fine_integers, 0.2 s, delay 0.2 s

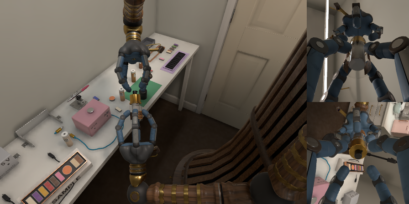R 519 -37 1072, -16 80 -58, 68 52 52, 58, tips 0 -39 179, 39 0 179, 0 39 179, -39 0 179. L 501 50 1009, 16 -80 58, 8 -57 -82, 38, tips 0 28 177, 29 0 178, 0 -29 178, -28 0 178. Base. Camera 395 495 1548, 6 -69 -72, -99 -12 3
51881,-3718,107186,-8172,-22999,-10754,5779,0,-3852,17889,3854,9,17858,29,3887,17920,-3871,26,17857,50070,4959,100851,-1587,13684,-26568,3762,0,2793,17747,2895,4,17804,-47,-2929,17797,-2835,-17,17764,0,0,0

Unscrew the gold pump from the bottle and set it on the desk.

51166,-482,104981,-8141,-23055,-10812,5750,0,-3902,17843,3862,9,17861,29,3932,17937,-3909,25,17838,50048,4989,100906,-1584,13666,-26576,2281,-200,93,16147,-1303,196,15002,97,1089,15190,768,-302,15467,0,17,0
